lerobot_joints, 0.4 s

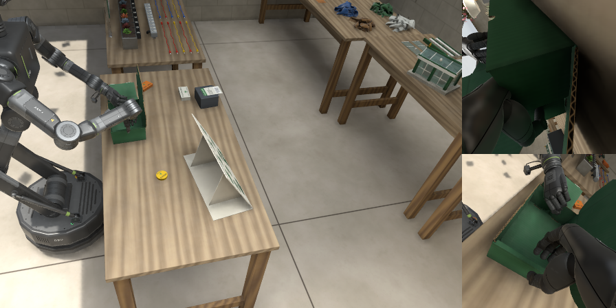R joints 55 33 -63 78 95 -74 -64, 459 -113 97, -5 0 -100, -14 99 0, 30, tips 15 24 124, 21 69 125, 4 69 125, -12 70 122, -27 72 110. L joints 9 38 -44 105 -2 -17 -36, 470 129 53, 90 10 -43, -11 99 0, 0, tips 17 -37 107, 19 -51 109, 6 -46 62, -10 -43 56, -22 -41 51. Torso joints 376. Base. Camera 597 -1570 1324, 20 69 -70, 98 -19 9
{"right_j1.pos": 55.5, "right_j2.pos": 33.0, "right_j3.pos": -63.3, "right_j4.pos": 78.0, "right_j5.pos": 95.2, "right_j6.pos": -74.0, "right_j7.pos": -63.9, "right_grip.pos": 31, "right_thumb_x.pos": 15.1, "right_thumb_y.pos": 24.4, "right_thumb_z.pos": 124.1, "right_index_x.pos": 20.9, "right_index_y.pos": 69.5, "right_index_z.pos": 125.3, "right_middle_x.pos": 3.8, "right_middle_y.pos": 69.2, "right_middle_z.pos": 124.9, "right_ring_x.pos": -12.0, "right_ring_y.pos": 69.8, "right_ring_z.pos": 121.7, "right_little_x.pos": -27.2, "right_little_y.pos": 71.6, "right_little_z.pos": 109.6, "left_j1.pos": 9.1, "left_j2.pos": 38.3, "left_j3.pos": -44.3, "left_j4.pos": 105.1, "left_j5.pos": -2.0, "left_j6.pos": -17.1, "left_j7.pos": -36.4, "left_grip.pos": 0, "left_thumb_x.pos": 17.5, "left_thumb_y.pos": -37.4, "left_thumb_z.pos": 106.6, "left_index_x.pos": 19.1, "left_index_y.pos": -50.8, "left_index_z.pos": 108.7, "left_middle_x.pos": 6.4, "left_middle_y.pos": -45.7, "left_middle_z.pos": 61.9, "left_ring_x.pos": -10.0, "left_ring_y.pos": -43.2, "left_ring_z.pos": 55.6, "left_little_x.pos": -21.8, "left_little_y.pos": -41.4, "left_little_z.pos": 50.7, "t1.pos": 376.5, "forward.pos": 0.0, "left.pos": 0.0, "turn_left.pos": 0.0}

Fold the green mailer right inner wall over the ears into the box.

{"right_j1.pos": 56.4, "right_j2.pos": 35.0, "right_j3.pos": -62.0, "right_j4.pos": 79.2, "right_j5.pos": 96.4, "right_j6.pos": -76.0, "right_j7.pos": -63.9, "right_grip.pos": 31, "right_thumb_x.pos": 15.3, "right_thumb_y.pos": 23.9, "right_thumb_z.pos": 123.4, "right_index_x.pos": 20.9, "right_index_y.pos": 69.5, "right_index_z.pos": 125.3, "right_middle_x.pos": 3.8, "right_middle_y.pos": 69.3, "right_middle_z.pos": 124.8, "right_ring_x.pos": -12.0, "right_ring_y.pos": 69.9, "right_ring_z.pos": 121.7, "right_little_x.pos": -27.2, "right_little_y.pos": 71.5, "right_little_z.pos": 109.6, "left_j1.pos": 7.0, "left_j2.pos": 37.0, "left_j3.pos": -42.5, "left_j4.pos": 103.9, "left_j5.pos": -4.8, "left_j6.pos": -14.4, "left_j7.pos": -37.0, "left_grip.pos": 0, "left_thumb_x.pos": 18.6, "left_thumb_y.pos": -57.1, "left_thumb_z.pos": 91.8, "left_index_x.pos": 23.3, "left_index_y.pos": -34.8, "left_index_z.pos": 96.2, "left_middle_x.pos": 6.5, "left_middle_y.pos": -45.3, "left_middle_z.pos": 62.5, "left_ring_x.pos": -10.2, "left_ring_y.pos": -43.5, "left_ring_z.pos": 55.4, "left_little_x.pos": -21.4, "left_little_y.pos": -41.4, "left_little_z.pos": 50.7, "t1.pos": 376.2, "forward.pos": 0.0, "left.pos": -0.1, "turn_left.pos": 0.0}
